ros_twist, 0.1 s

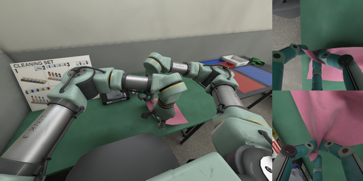R 449 -200 83, 7 5 -100, -73 69 -1, 14, tips 0 -8 146, 5 6 146, -25 14 146. L 288 -212 82, 3 -7 -100, 82 58 -2, 15, tips 0 8 147, 25 -14 147, -8 -6 146. Base. Head -17 43. Camera 105 -27 506, 70 -21 -69, -30 -96 0

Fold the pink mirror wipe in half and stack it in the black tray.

right_twist: {linear: {x: 0.008, y: 0.003, z: 0.075}, angular: {x: 0.05, y: -0.06, z: -0.10}}
right_gripper: {position: 0.000}
right_thumb: {thumb_x: 0.000, thumb_y: 0.000, thumb_z: 0.000}
right_index: {index_x: 0.000, index_y: 0.000, index_z: 0.000}
right_middle: {middle_x: 0.000, middle_y: 0.000, middle_z: 0.000}
left_twist: {linear: {x: 0.004, y: 0.010, z: 0.070}, angular: {x: -0.06, y: -0.02, z: -0.04}}
left_gripper: {position: 0.000}
left_thumb: {thumb_x: 0.000, thumb_y: 0.000, thumb_z: 0.000}
left_index: {index_x: 0.000, index_y: 0.000, index_z: 0.000}
left_middle: {middle_x: 0.000, middle_y: 0.000, middle_z: 0.000}
cmd_vel: {linear: {x: 0.000, y: 0.000}, angular: {z: 0.00}}
head: {pan: 0.00, tilt: 0.00}
